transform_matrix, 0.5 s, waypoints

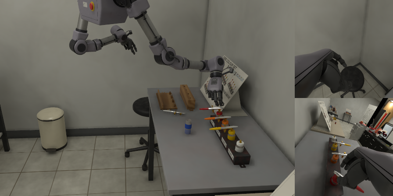R 425 -511 150, 13 -21 -97, -85 -52 0, 28, tips 15 24 124, 22 67 126, 5 68 125, -11 40 66, -27 37 59. L 388 300 253, 36 -30 -88, -64 -77 0, 28, tips 15 -17 125, 23 -76 126, 5 -43 74, -11 -40 66, -27 -38 59. Base. Camera -733 -1442 826, 53 74 -42, 82 -58 1
right matrix: 0.503 -0.855 0.128 0.425 -0.828 -0.519 -0.211 -0.511 0.246 0.000 -0.969 0.150; gripper: 0.028; thumb: 0.015 0.024 0.124; index: 0.022 0.067 0.126; middle: 0.005 0.068 0.125; ring: -0.011 0.040 0.066; little: -0.027 0.037 0.059
left matrix: 0.675 -0.643 0.361 0.388 -0.568 -0.766 -0.302 0.300 0.470 -0.001 -0.882 0.253; gripper: 0.028; thumb: 0.015 -0.017 0.125; index: 0.023 -0.076 0.126; middle: 0.005 -0.043 0.074; ring: -0.011 -0.040 0.066; little: -0.027 -0.038 0.059
base: 0.000 0.000 0.000

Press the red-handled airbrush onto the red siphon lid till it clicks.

right matrix: 0.503 -0.855 0.128 0.424 -0.828 -0.519 -0.211 -0.511 0.246 0.000 -0.969 0.121; thumb: 0.015 0.025 0.125; index: 0.022 0.069 0.125; middle: 0.005 0.069 0.125
left middle: 0.005 -0.043 0.073; ring: -0.011 -0.041 0.066
